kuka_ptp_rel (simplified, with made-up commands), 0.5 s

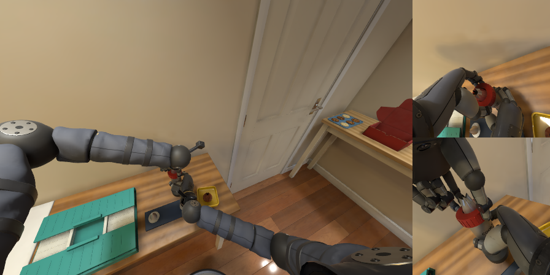R joints 16 11 -58 98 -39 -56 135, 533 55 971, 57 66 -49, 77 -64 3, 25, tips 15 26 123, 23 64 125, 6 68 125, -10 44 56, -22 41 51. L joints 98 13 -117 103 60 -84 127, 523 42 1048, 0 0 -100, -87 -49 0, 51, tips 15 -13 124, 24 -79 125, 6 -80 125, -9 -40 58, -21 -40 52. Torso joints 842. Base. Camera 132 -18 1563, 74 -16 -65, -21 -98 0

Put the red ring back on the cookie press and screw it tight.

R: PTP_REL {A1 -0.08, A2 0.11, A3 0.03, A4 0.03, A5 -0.05, A6 0.12, A7 0.11}
R: GRIP(9.3)
R: SET_thumb({thumb_x 0.5, thumb_y 2.9, thumb_z -1.6})
R: SET_index({index_x -0.1, index_y -2.2, index_z -0.5})
R: SET_middle({middle_x -0.5, middle_y -2.2, middle_z -0.9})
L: PTP_REL {A1 6.66, A2 12.69, A3 -10.04, A4 4.91, A5 -8.07, A6 44.53, A7 -48.68}
L: GRIP(36.7)
L: SET_ring({ring_x -0.1, ring_y -1.1, ring_z -0.9})
L: SET_little({little_x -0.4, little_y -1.0, little_z -0.8})
